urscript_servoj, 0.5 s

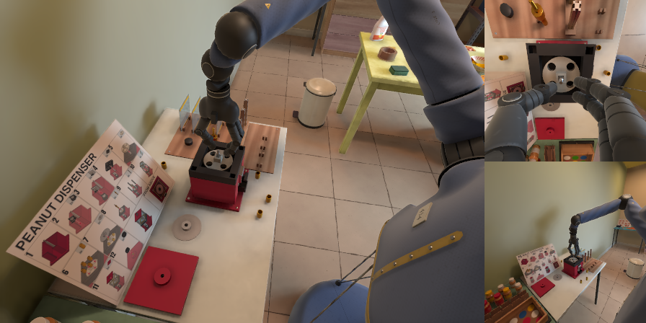R joints 132 22 -122 108 -65 34 -21, 709 -56 207, -2 1 -100, -97 -23 2, 28, tips 0 -26 176, 15 24 178, -15 25 178. Torso joints 498. Base. Camera 402 451 788, 28 -61 -74, -89 -46 5
servoj([2.3112, 0.3776, -2.1217, 1.8771, -1.1312, 0.5944, -0.3647])
rq_move(208)
set_thumb([0.000, -0.026, 0.176])
set_index([0.015, 0.024, 0.178])
set_middle([-0.015, 0.025, 0.178])
set_torso([0.498])
set_base([0.000, 0.000, 0.0000])

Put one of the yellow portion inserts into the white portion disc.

servoj([2.3358, 0.4171, -1.9872, 2.0898, -1.1528, 0.5674, 0.1474])
rq_move(205)
set_index([0.015, 0.025, 0.178])
set_base([0.000, 0.000, 0.0002])
